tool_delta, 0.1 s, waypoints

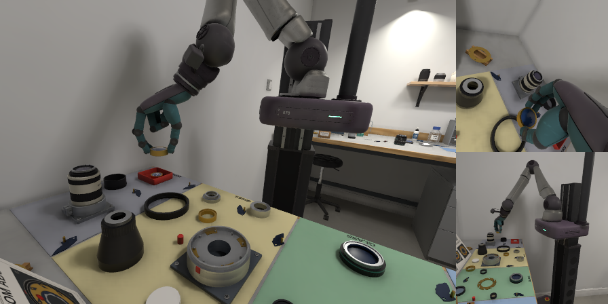R -143 113 426, 1 100 0, -100 1 -2, 32, tips 15 22 125, 24 68 126, 7 68 126, -10 42 56, -22 42 51. Base. Camera 281, 2 26 97, 100 -6 0

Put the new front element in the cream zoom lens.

R492621505499500491486t502513497i499493498m500494498r500500500l500500500 B500500500
